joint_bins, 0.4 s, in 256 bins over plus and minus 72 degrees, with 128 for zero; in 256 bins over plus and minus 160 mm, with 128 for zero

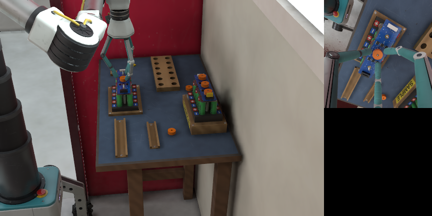R joints 58 32 -83 121 61 -95 90, 435 -31 106, 0 1 -100, 100 -6 0, 32, tips 0 -22 200, 19 11 200, -19 11 200. Torso joints 454. Camera 410 -1320 804, 10 83 -55, 99 -12 -1

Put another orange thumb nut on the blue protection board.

138 118 128 102 136 133 87 46 128 128 128 128 128 128 128 128 128 128
